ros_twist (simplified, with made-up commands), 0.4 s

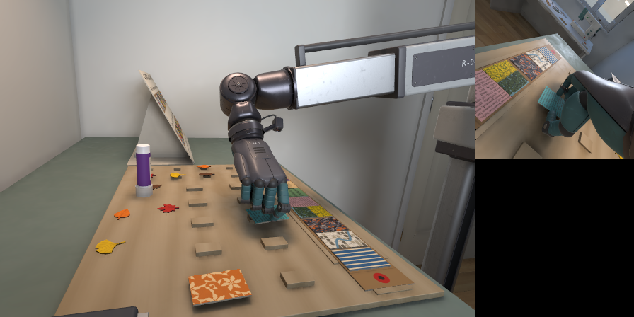R 662 -27 879, -1 0 -100, -3 100 0, 16, tips 16 23 105, 17 74 105, 7 33 77, -8 29 70, -17 31 61. Base. Camera 880 365 1100, -37 -89 -26, -93 36 5

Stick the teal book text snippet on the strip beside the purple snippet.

twist: {linear: {x: -0.071, y: -0.133, z: 0.024}, angular: {x: 0.02, y: 0.01, z: -0.10}}
gripper: {position: 0.001}
thumb: {thumb_x: 0.000, thumb_y: 0.000, thumb_z: 0.000}
index: {index_x: 0.000, index_y: 0.000, index_z: 0.000}
middle: {middle_x: 0.000, middle_y: 0.000, middle_z: 0.000}
ring: {ring_x: 0.000, ring_y: 0.000, ring_z: 0.000}
little: {little_x: 0.000, little_y: 0.000, little_z: 0.000}
cmd_vel: {linear: {x: 0.000, y: 0.000}, angular: {z: 0.000}}
